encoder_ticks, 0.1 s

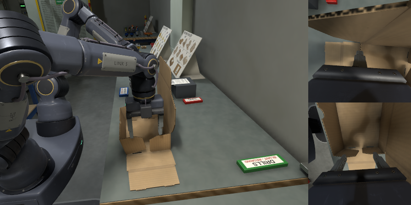R joints 11 33 43 98 -41 73 -48, 447 -116 88, 0 0 -100, 100 8 0, 83. L joints -5 24 19 109 -49 47 55, 478 118 82, 34 1 -94, 4 -100 0, 0. Torso joints 450. Base. Camera 432 -674 462, 7 90 -43, 99 -10 -3
2178,2427,2532,3162,1576,2876,1501,83,1991,2322,2269,3286,1491,2588,2675,0,450,0,0,2048

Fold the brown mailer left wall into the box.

2169,2453,2517,3150,1557,2866,1505,76,1991,2329,2265,3285,1485,2584,2679,0,449,0,0,2048
